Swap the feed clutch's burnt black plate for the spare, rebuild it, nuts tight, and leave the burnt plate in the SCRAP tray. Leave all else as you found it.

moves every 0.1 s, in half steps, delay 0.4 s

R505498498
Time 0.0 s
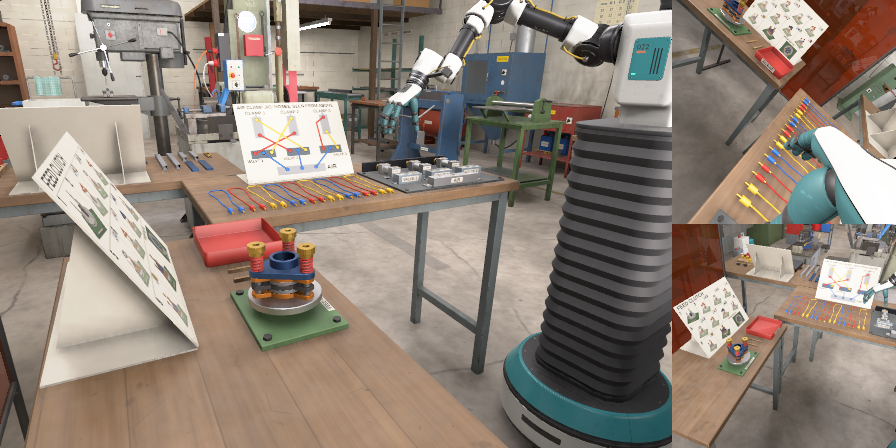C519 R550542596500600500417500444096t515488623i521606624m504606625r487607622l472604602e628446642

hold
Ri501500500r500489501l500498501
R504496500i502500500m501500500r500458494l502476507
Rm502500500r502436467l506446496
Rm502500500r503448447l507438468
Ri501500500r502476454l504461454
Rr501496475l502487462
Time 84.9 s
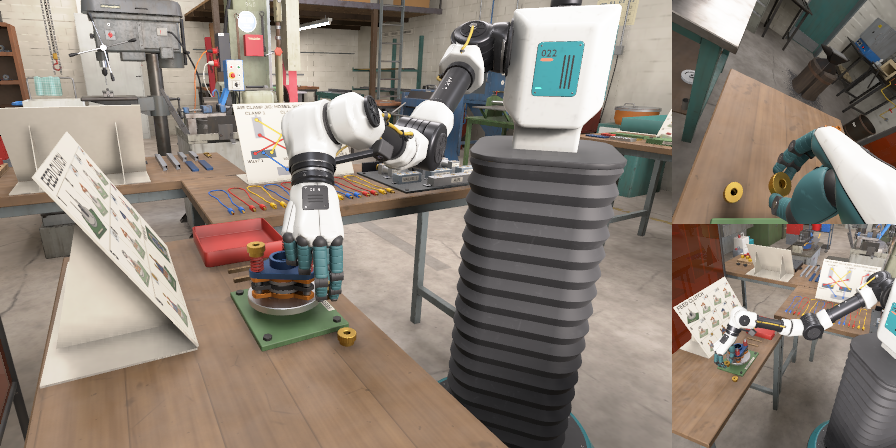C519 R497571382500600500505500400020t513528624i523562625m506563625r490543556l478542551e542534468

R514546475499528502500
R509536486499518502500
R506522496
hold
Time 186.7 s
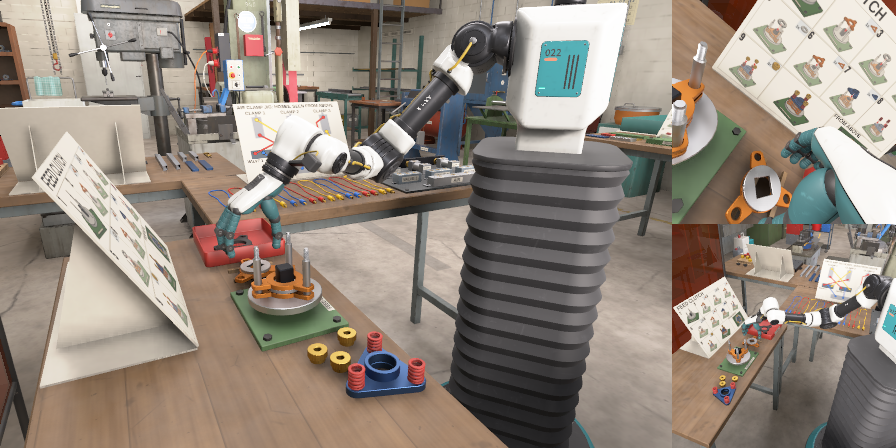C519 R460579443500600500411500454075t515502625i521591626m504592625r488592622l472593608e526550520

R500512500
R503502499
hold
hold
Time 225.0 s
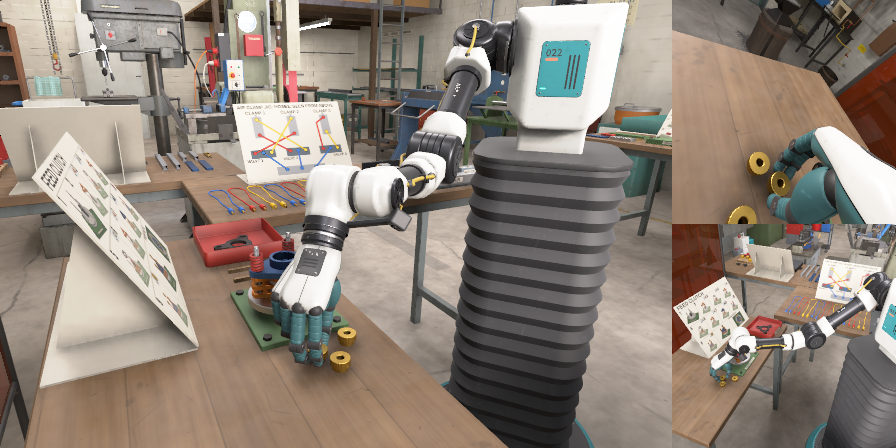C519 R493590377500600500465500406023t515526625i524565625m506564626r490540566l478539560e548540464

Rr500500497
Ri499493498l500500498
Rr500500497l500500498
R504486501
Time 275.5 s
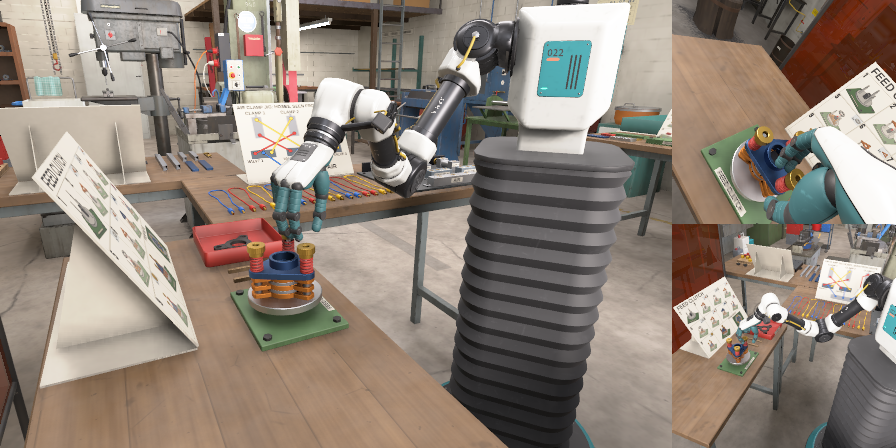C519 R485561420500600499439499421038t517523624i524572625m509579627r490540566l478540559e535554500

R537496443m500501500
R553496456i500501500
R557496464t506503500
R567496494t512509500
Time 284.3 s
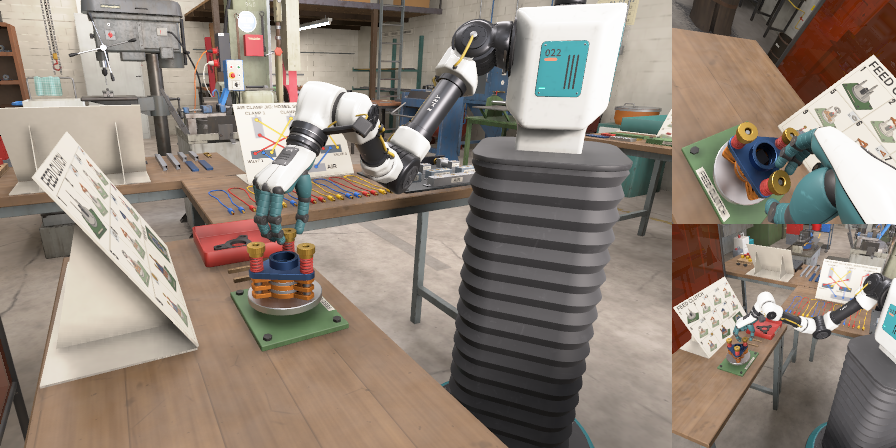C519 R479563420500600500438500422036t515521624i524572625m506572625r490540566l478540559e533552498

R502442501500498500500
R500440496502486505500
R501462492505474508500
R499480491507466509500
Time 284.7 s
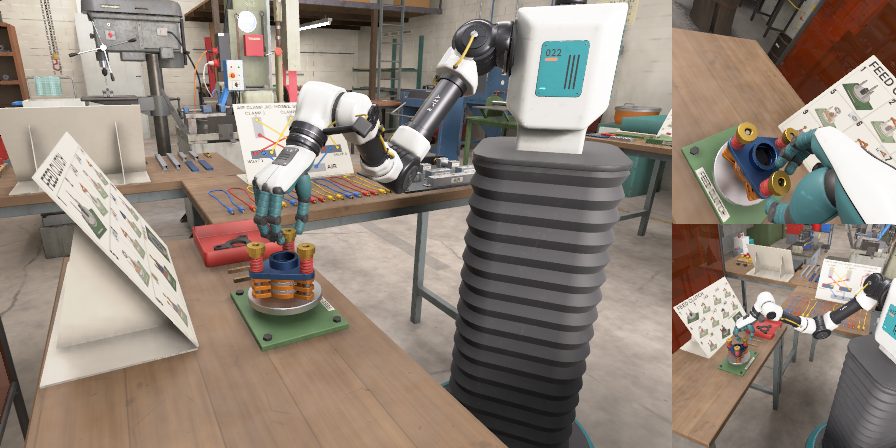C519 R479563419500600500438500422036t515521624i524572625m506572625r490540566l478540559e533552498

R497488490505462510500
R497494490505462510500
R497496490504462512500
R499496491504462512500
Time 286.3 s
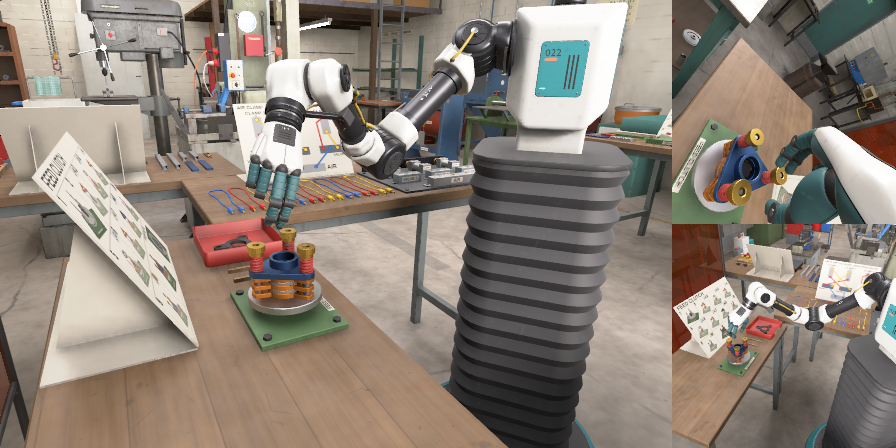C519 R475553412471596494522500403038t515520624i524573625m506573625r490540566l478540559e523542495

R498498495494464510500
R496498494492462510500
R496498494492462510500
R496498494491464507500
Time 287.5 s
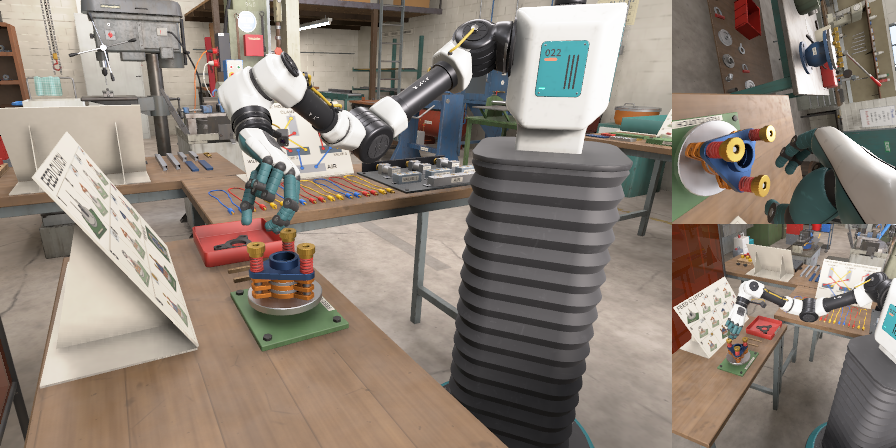C519 R471554407473585454586500449038t515520624i524573625m506573625r490540566l478540559e516532492

R502534501497490501500
R504534501
R504524501
R505512504
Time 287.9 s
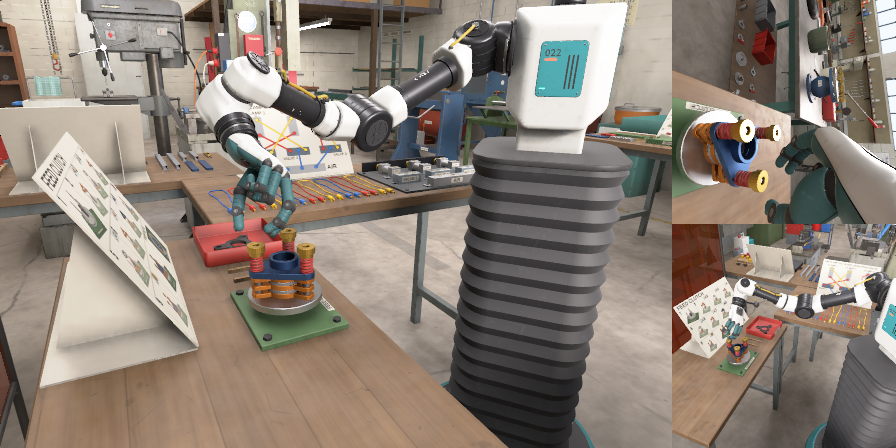C519 R469556404483580442596500473038t515520624i524573625m506573625r490540566l478540559e514524485

hold
R504496501
hold
hold
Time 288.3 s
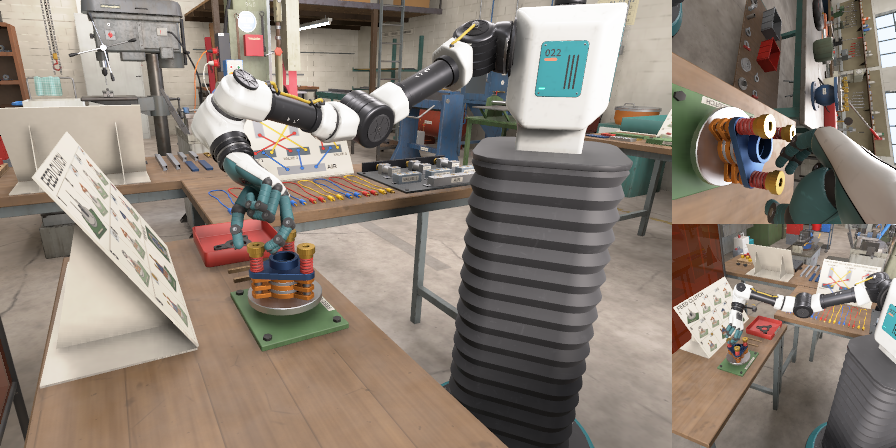C519 R469563404486579440597500477038t515520624i524573625m506573625r490540566l478540559e515523483

hold
hold
R506494502
R506492500
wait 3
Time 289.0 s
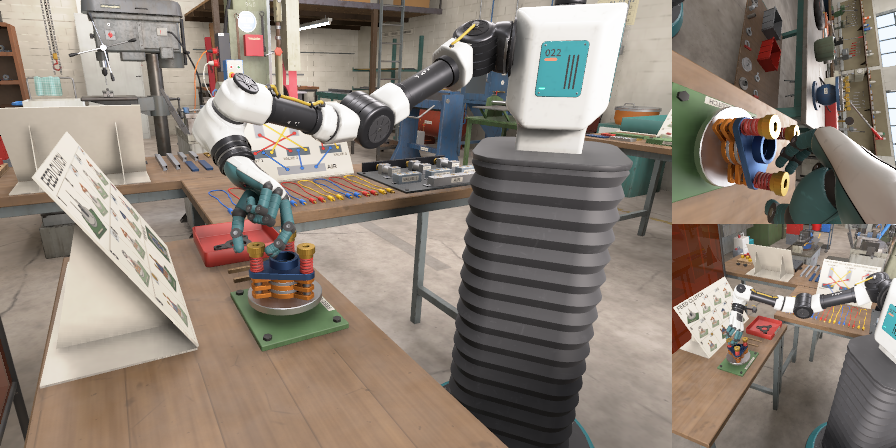C519 R469564404486579440597500477038t515520624i524573625m506573625r490540566l478540559e515523483

Rt500505500i500495500m500495500
R504492501
Rm500495500
Rt500504500i500495500m500495500
Rt500503500i500495500m500495500
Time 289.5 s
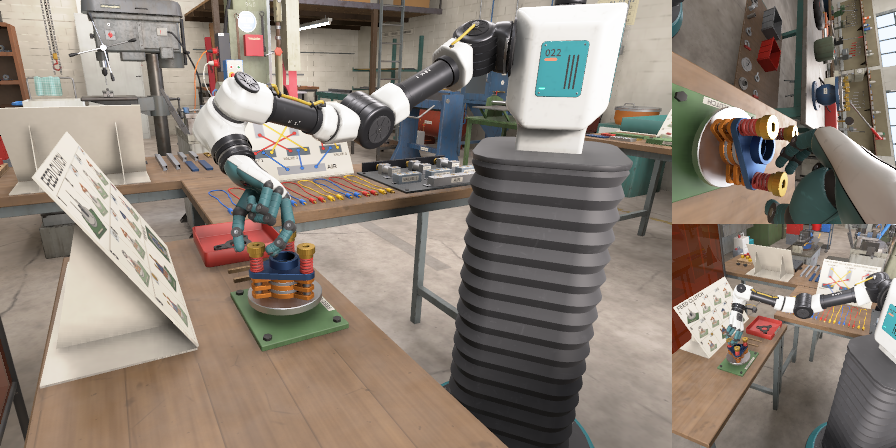C519 R469563404486579440597500477038t515520624i524573625m506573625r490540566l478540559e515524483

Rt500503500m500495500
Rt500499500i499500500m500495500
Rt501511497i499494498m500495498r500500499
Rt502525492i498488496m499489495r500500497l501500498
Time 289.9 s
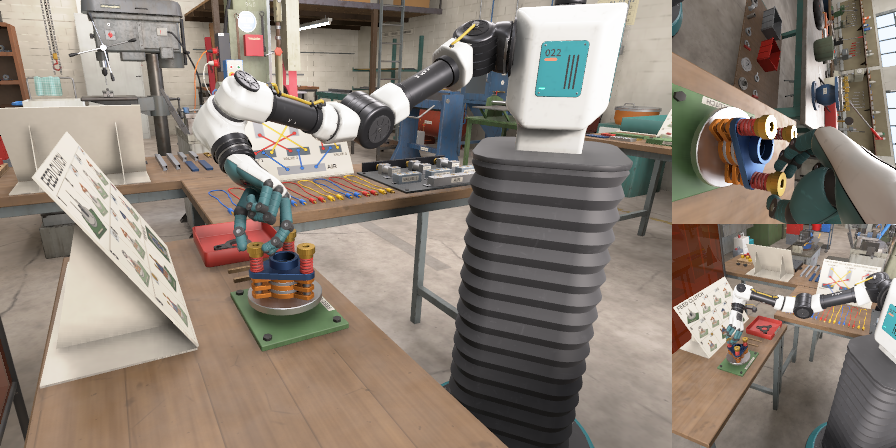C519 R469563404486579440597500477026t515526624i524567625m506566625r490540566l478540559e515523483

Rt503530489i498485495m499487493
Rr500500497l501501497
Rt503529489i498484495m500486494r500500497
Rm500486494l500500498
Rt503530488r500500497l500500498
R504496501500504500500t503531487i497483494m500485493l500500498
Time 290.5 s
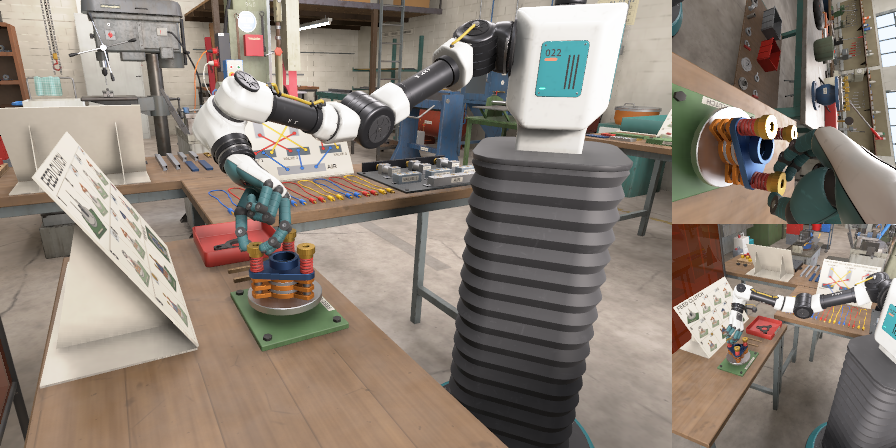C519 R469563404486579440597500477020t515529624i524565625m506563625r490540564l479540558e515523483

R506496502500516500500t503532487r500500497l500501498
R506496502500528500500m499484493r500501497l500501498
R508496501499536502500t504533486l500501498
R506496500499538502500
R507496498497538501500r499501499l500501498
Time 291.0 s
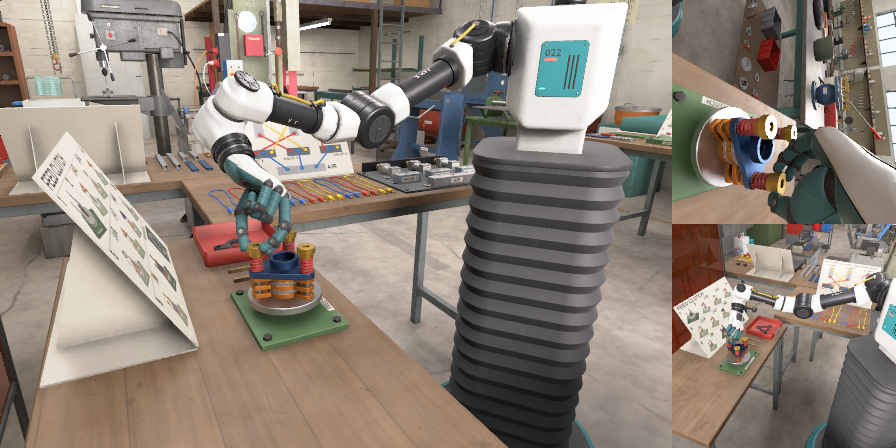C519 R469563404485579440597500476019t515529624i524564625m506563625r490540560l479540554e515524483

R507494498498538499500
R507492498500538500500
R507492498499538502500t511533486r500502499
R507492498499540502500
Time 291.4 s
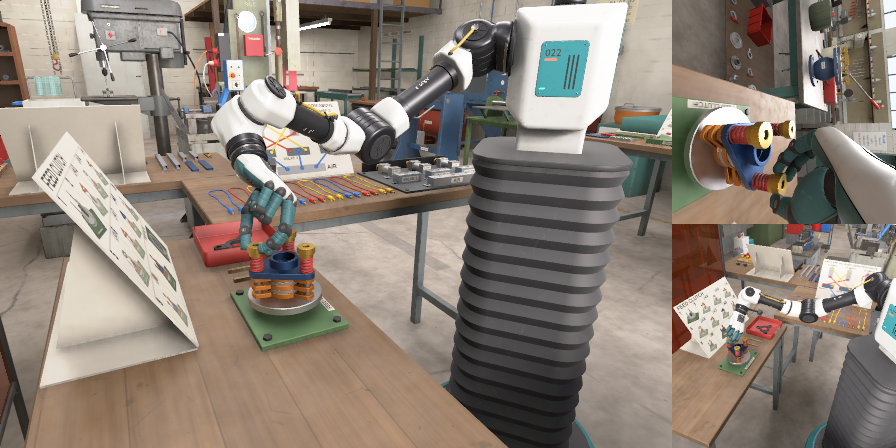C519 R470563404472579445589500455019t512529624i524563625m505563625r491541557l478541552e517534493

R507490498499540502500
R507490498499540502500
R507490498499540502500t513534486
R507490498499540502500
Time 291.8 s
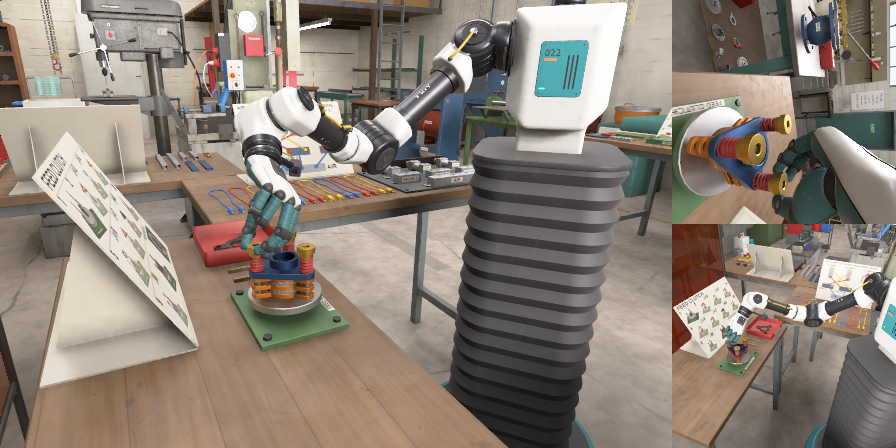C519 R470563404459579454575500434018t509529624i524562625m505562625r490542556l478542551e520541498

R507490498499540502500
R507492498499540502500t514534485
R507492498499540502500
R507490498500540500500
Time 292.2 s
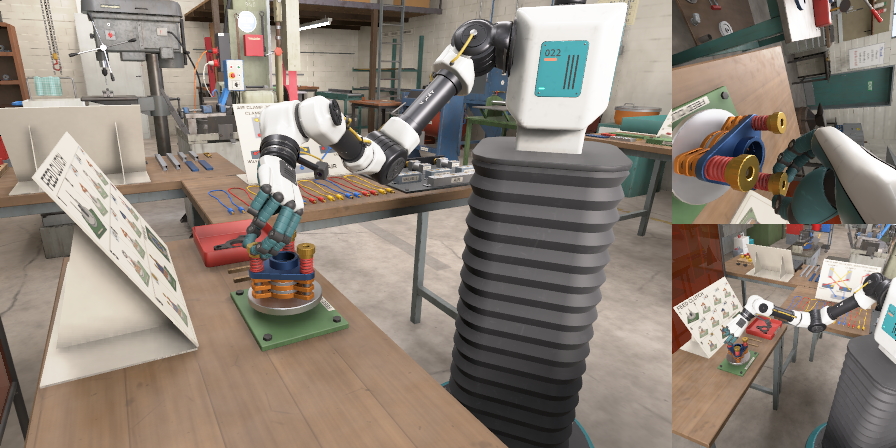C519 R470563403448579467554500416018t510529624i524562625m505562625r490543556l478542550e526547498

R507490498500540500500
R507490498499540502500t515534485
R507490498499540502500
R508490497499540502500t515533485i496484494
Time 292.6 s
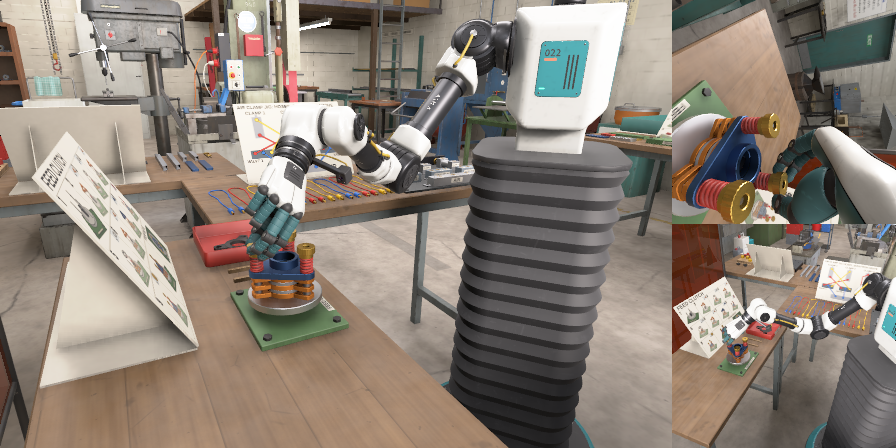C519 R470563403441579482530500405018t510529624i524562625m505562625r490543556l478542550e534551494

R508490497500540500500
R508490497500540500500
R508490497502540501500
R506490496501540503500
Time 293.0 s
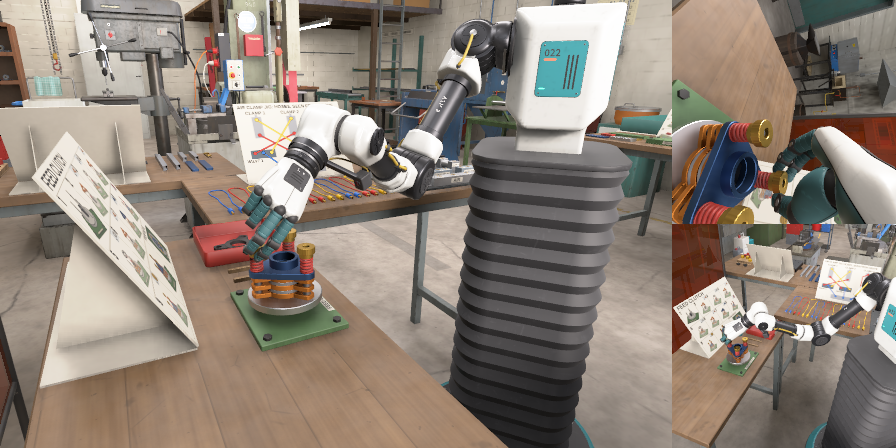C519 R469563403439579498504500400017t511530624i525563625m505562625r490543556l478542550e541553487

R507490494499540502500t516533485i497482494
R508490495499540502500
R508490495500540500500
R507490494500540500500
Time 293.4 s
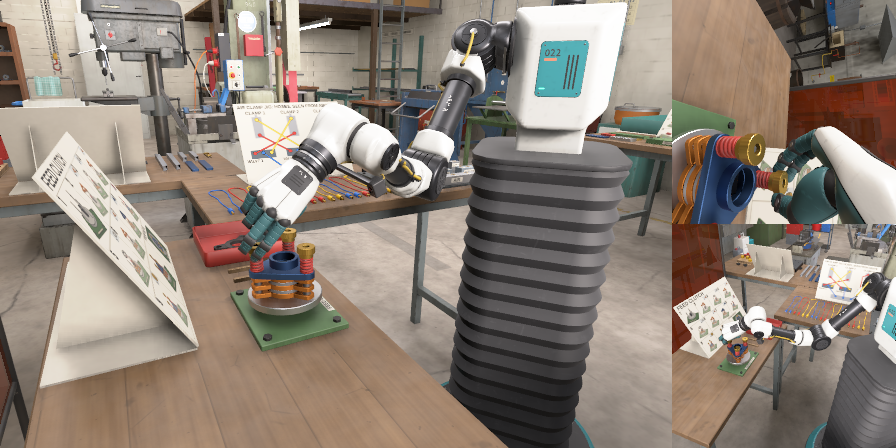C519 R469563403441579514477500403017t511530624i524563625m505562625r490543556l478542550e546551479

R507490494500540500500
R507490494499540502500
R509490493499536502500t514533485i496481493m500488494
R509490493500524500500
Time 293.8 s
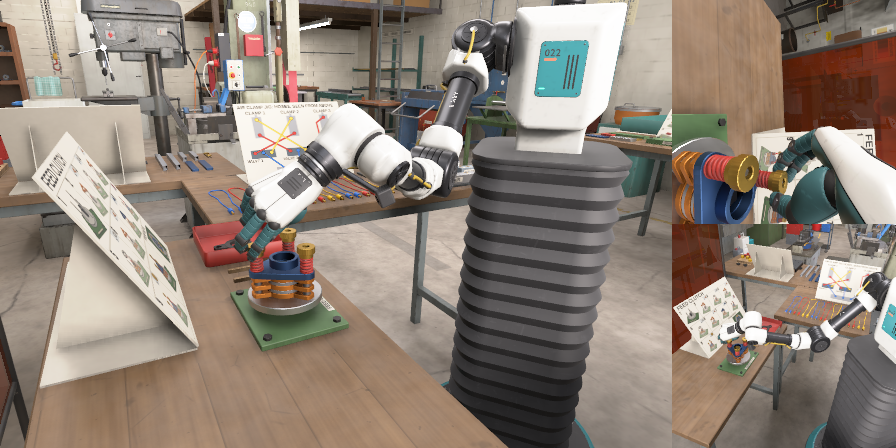C519 R469563403446579530452501412017t513530624i524563625m505562625r490543556l478542550e549548472

hold
hold
hold
Rt507518494i498490496m500494497
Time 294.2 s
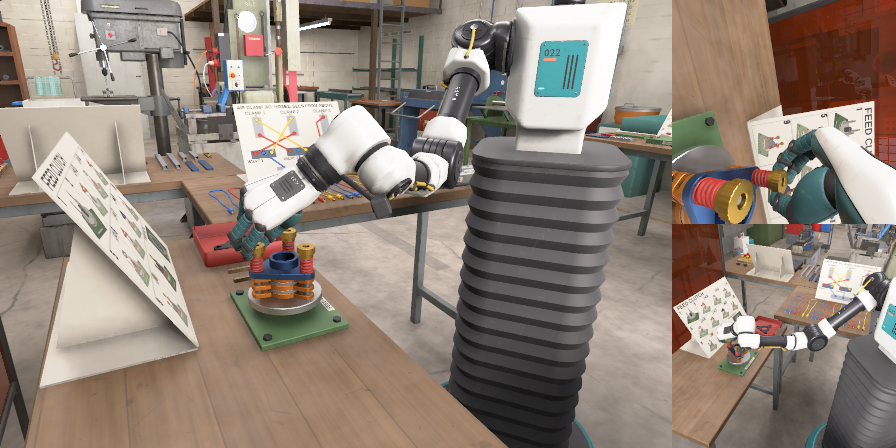C519 R469563404455579543431500428016t513531624i524563625m505560624r490543556l478542550e550542465

Rt499500500i500499500m500499500
Rt500498500i500502500m500502500
Rt501496500i500504500m500504500
Rt502491499i500510499m500510499r500499502l500499501
Rt502491499i500511499m501512499r500496504l501498505
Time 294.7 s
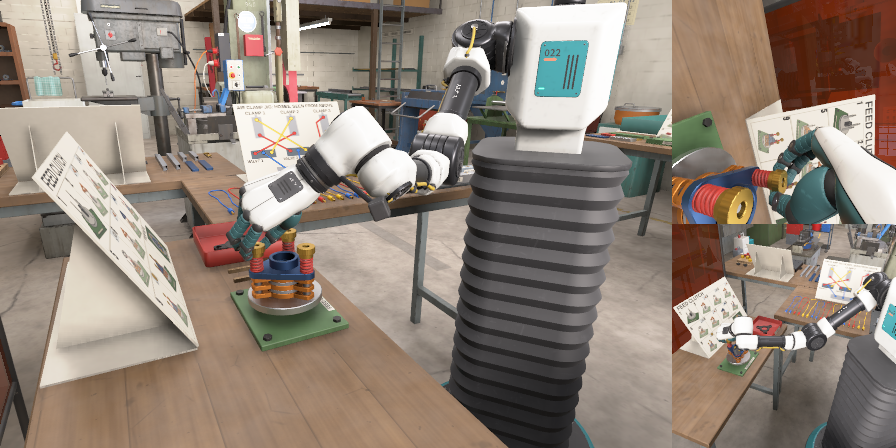C519 R469563404458579545428501431017t514530624i524563626m505560624r490543556l478542550e550540464

Rt501493500i500507500m501510500r500499505l500498504
Rt500498501i500501501m501504501r500499503l501498506
Rt500501501m501500501r500500506l500500503
Ri500499500l500500503
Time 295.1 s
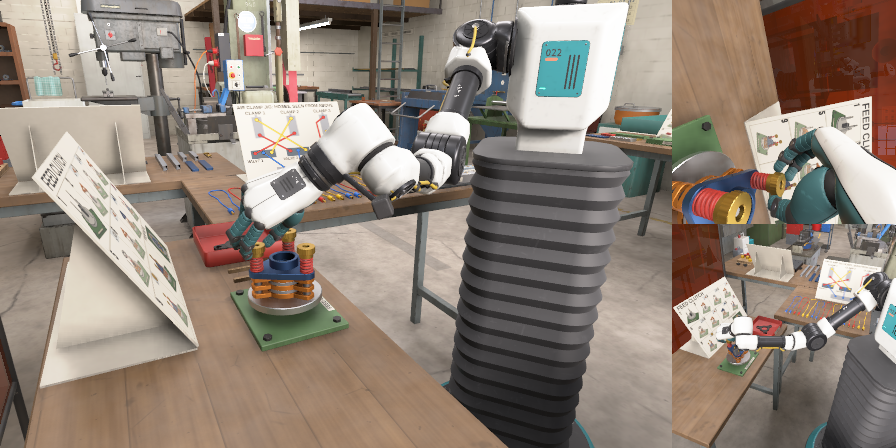C519 R470562402457579544428500431027t514525624i524568625m505566625r490543556l478542551e550540463

Rr500499505l500500502
Rr500500502
R504496501499492502500
R505496504499476502500l501500501
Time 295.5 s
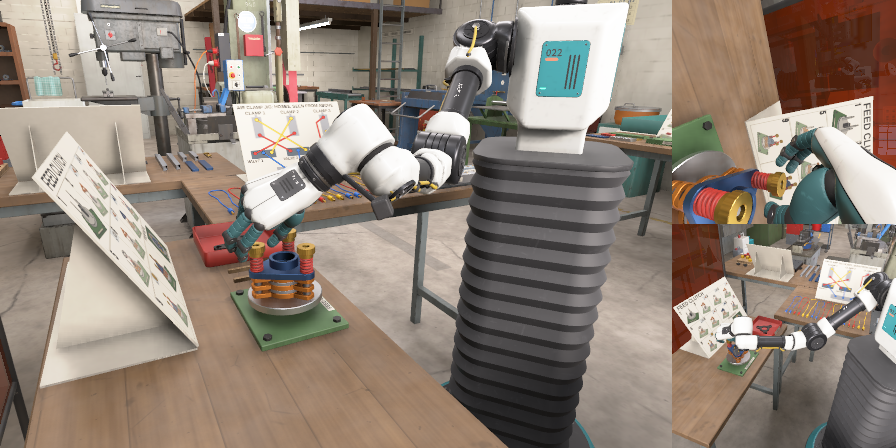C519 R470563403458579545428500431041t515518624i524574626m506575625r490541561l478539557e550539463

R506498507500464500500
R504496506500460500500
R504496506500462500500
R504496506500462500500
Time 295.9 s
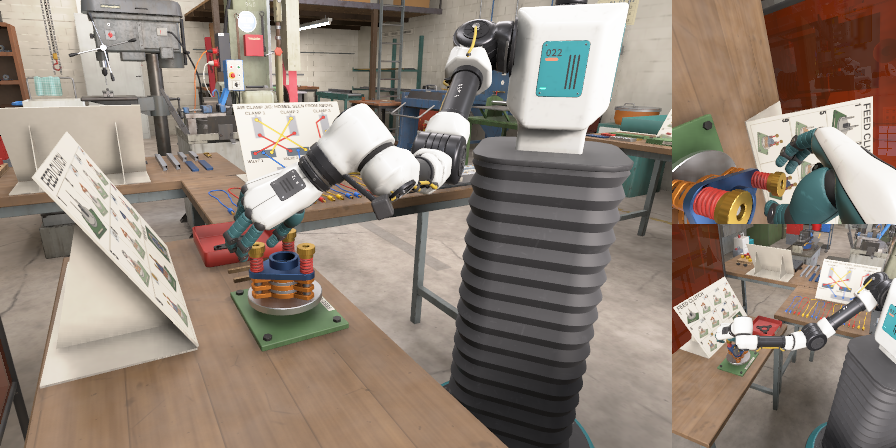C519 R470563403457579544429500430040t515519625i524574625m506574625r490540566l478539559e550540463

R505498504500460500500
R502496505500460500500
R504496506500460500500
R504496506500460500500
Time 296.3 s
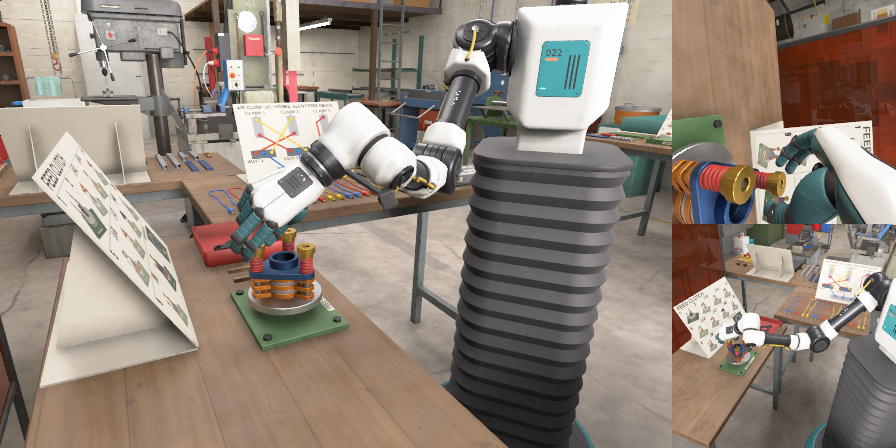C519 R470563403447579531450500414040t515519625i524574625m506574625r490540566l479539559e550547471

R504498506500460500500
R502496505498460499500
R502496507498460499500
R502496507501460498500
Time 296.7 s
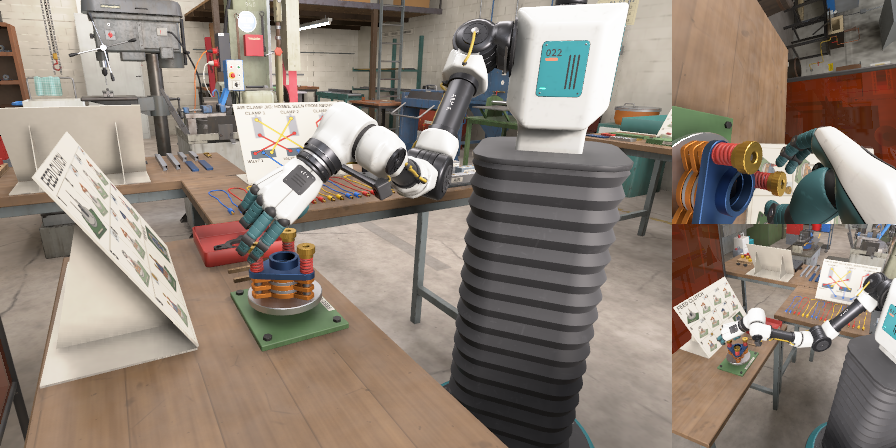C519 R470563403440578515476500403040t515519625i524574625m506574625r490540566l479539559e547551479

R502498505501460498500
R500496504500460500500
R500498506498460499500
R500496506498462499500
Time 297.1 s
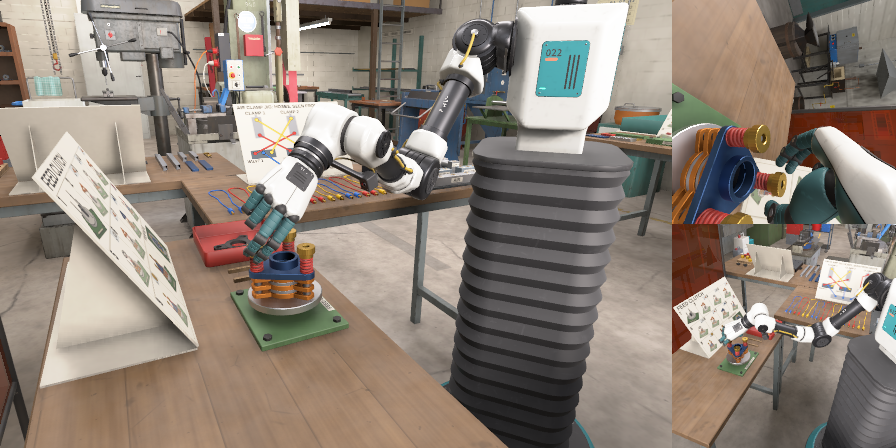C519 R470563403438578497505500400040t515519625i524574625m506574625r490540566l479539559e541553487

R502496505500462500500
R502496505500460500500
R500496504501460498500
R498496506501460498500
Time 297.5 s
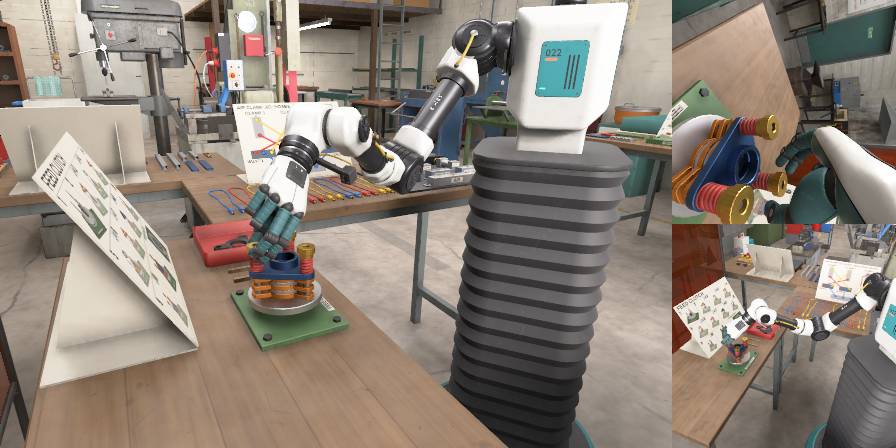C519 R470563404441578480533500406040t515519625i524574625m506574625r490540566l479539559e533551494

R499496504500460500500
R500496504498460499500
R503496503498468499500
R501494503
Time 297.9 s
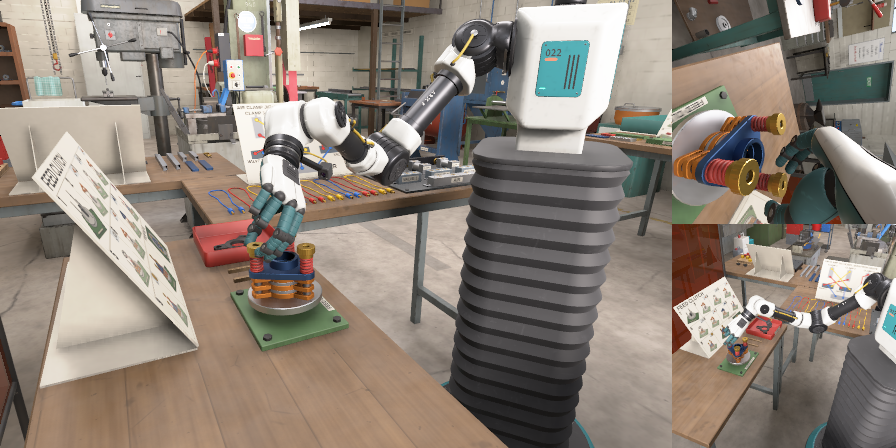C519 R470563404449579465557500418040t515519625i524574625m506574625r490540566l479539559e525546499

hold
hold
hold
hold
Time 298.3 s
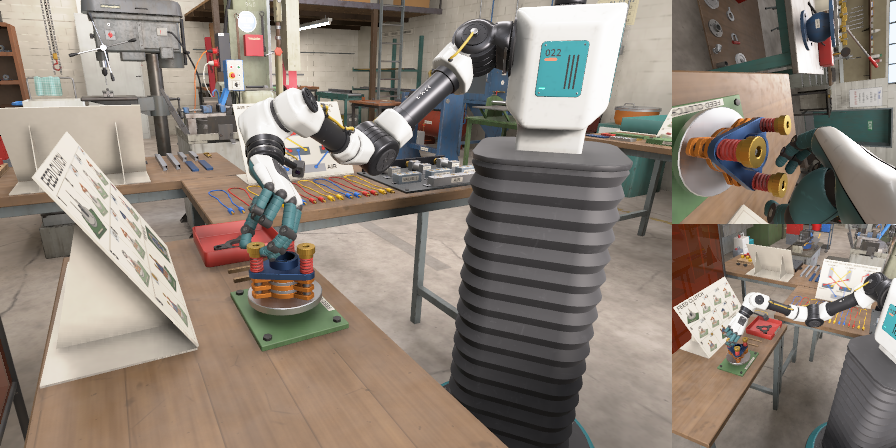C519 R470563404460578452577500436040t515519625i524574625m506574625r490540566l479539559e520540499

hold
R502500501
hold
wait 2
Rt500505500i500495500m500495500
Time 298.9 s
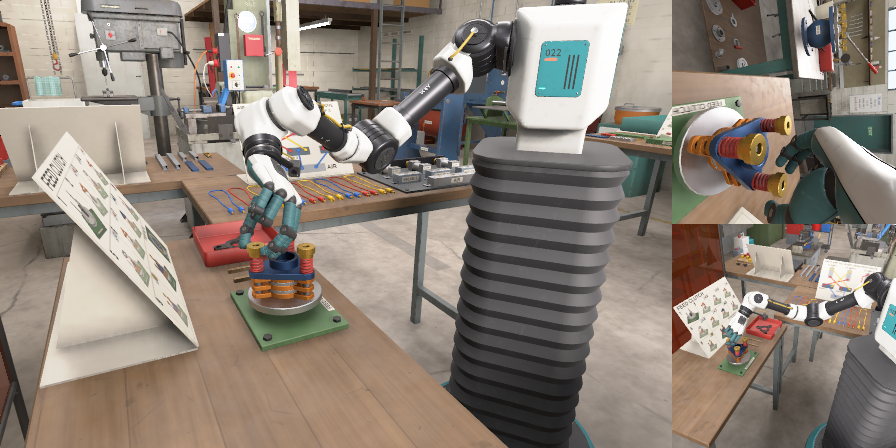C519 R470563404461578451578500437040t515519625i524574625m506574625r490540566l479539559e520540498

R502496501
Rt500505500i500495500m500495500
R502496501t500505500i500494500m500495500
Rt500505500i500495500m500495500
Rt500505500i500494500m500495500
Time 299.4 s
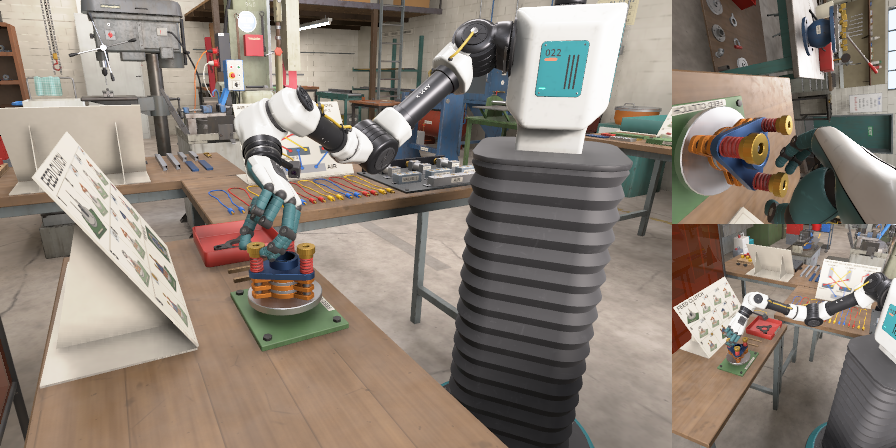C519 R470563404461578451578500437035t515521625i524572626m506572625r490540566l479539559e520540498

Rt500500499i500494500m500495500
Rt500501500i500499500m500499500
Rt501516496i498493498m500493497r500500499l500500499
Rt503532489i497487495m499487494r500500497l500500497
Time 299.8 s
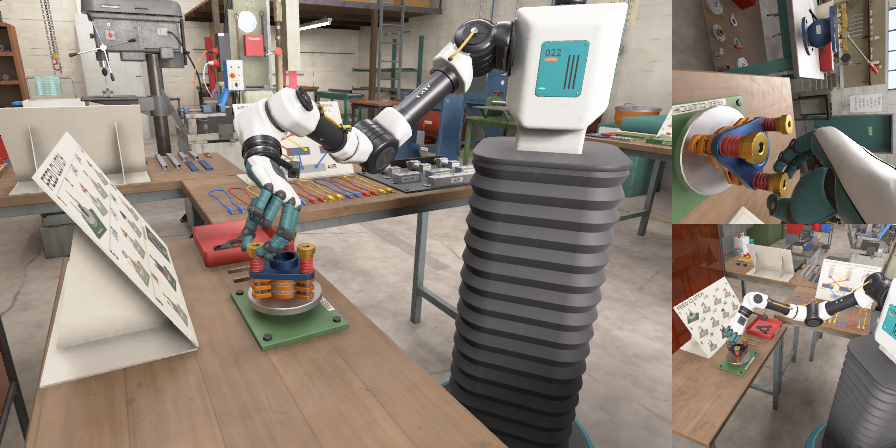C519 R470563404461578451578500437024t515527625i524565626m506566626r490540566l479539559e520540498

Rt505541481i497481492m499481490
R504496501500498500500t505539481r500500497
Ri497480492m499480490r500500497l501501498
Rl501501498
Rr500500497l501501498
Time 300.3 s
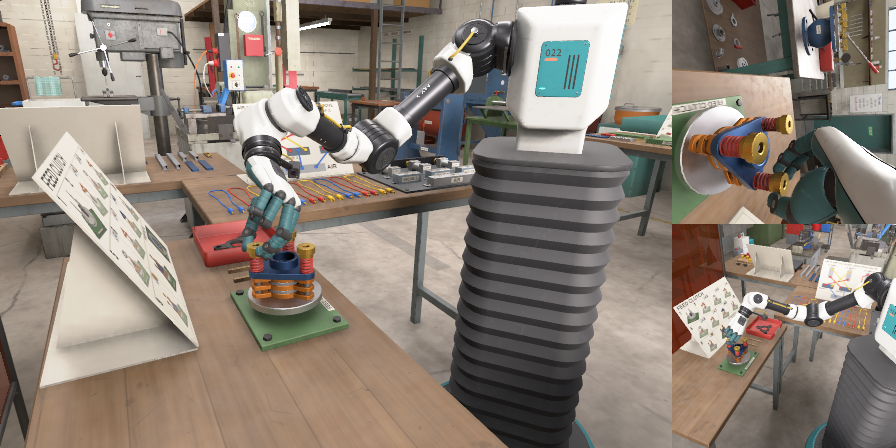C519 R469564404461578452578500437020t515529624i523563626m506564626r490540565l479540558e520540498

Ri497480492r500500497l500500498
hold
Rr500501497l500500498
hold
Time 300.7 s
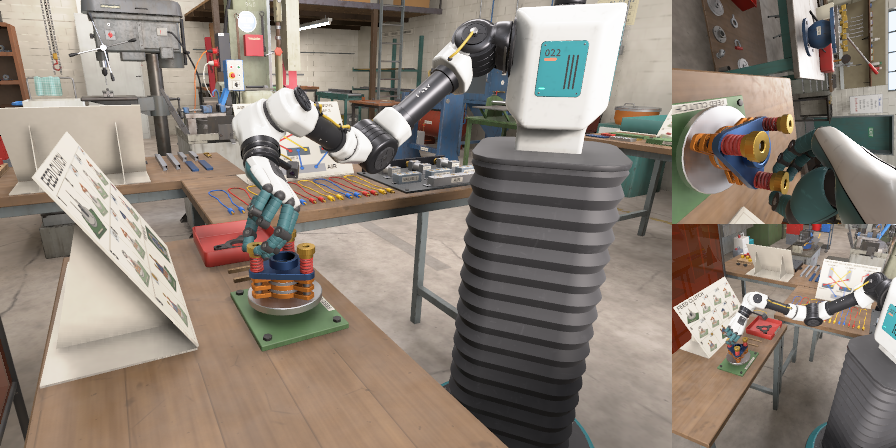C519 R469564404462579451578500438017t514530624i524562625m504563625r490540561l479540555e519540498

hold
Rr499501499l500501499
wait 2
R504494500500514500500r500501499
R507494498500528500500
R507494498500534500500
R507494498499534502500
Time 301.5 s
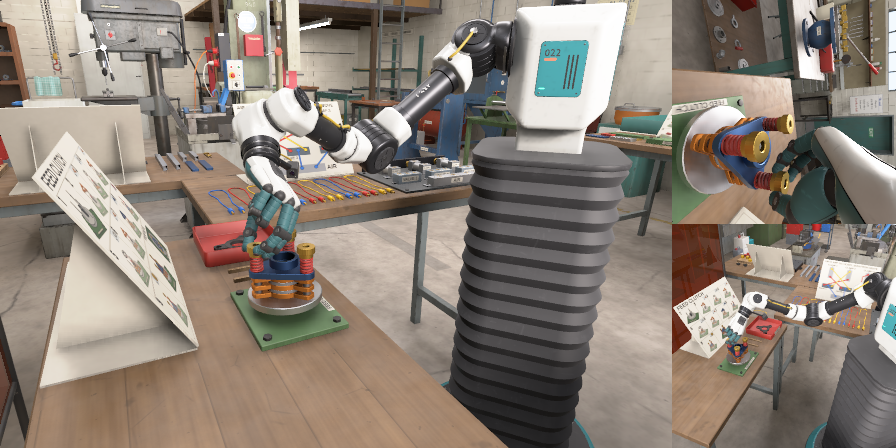C519 R469564404462579451579500438017t514530624i525562625m503563625r490542557l478541551e519540498

R505494498499522502500t509539481r500501500
hold
hold
R504492501499512502500
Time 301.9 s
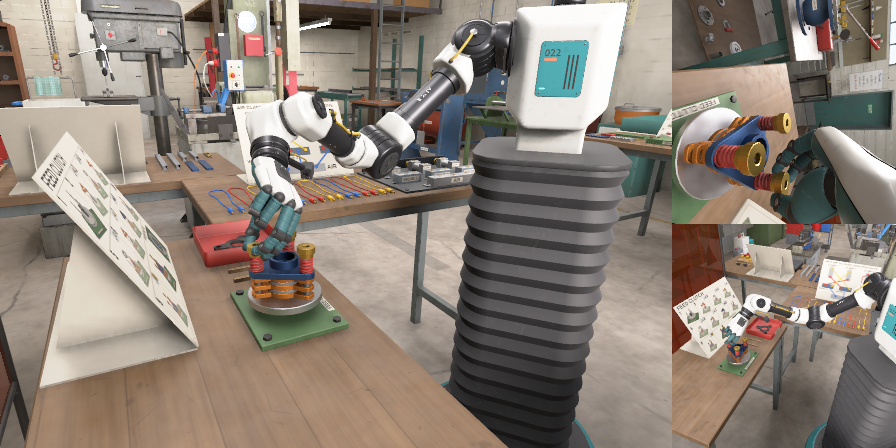C519 R470564404455579459566500425017t512530624i525561625m503563625r490542556l478542551e522543499

R504492500499522502500
R505494498499528502500
R504494500499526502500t510540480
R504492500499518502500
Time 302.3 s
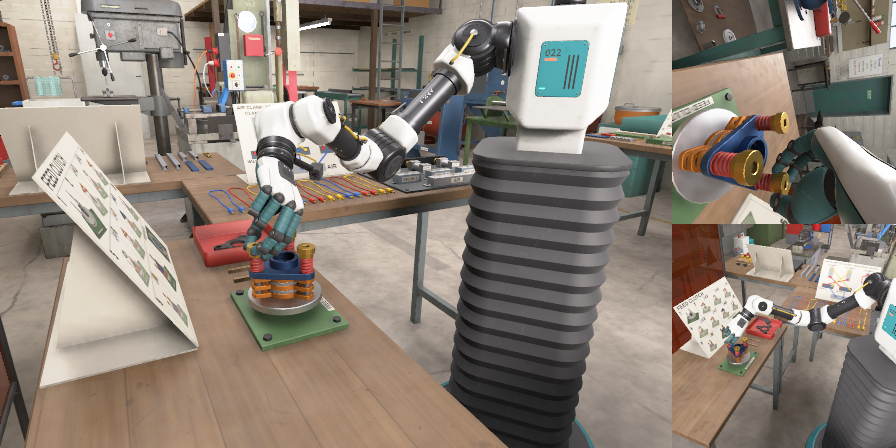C519 R470564404452579462561500421017t512529624i525560625m504563624r490543556l478542551e524545499

R504492501
hold
Rt512540480i495482492
hold
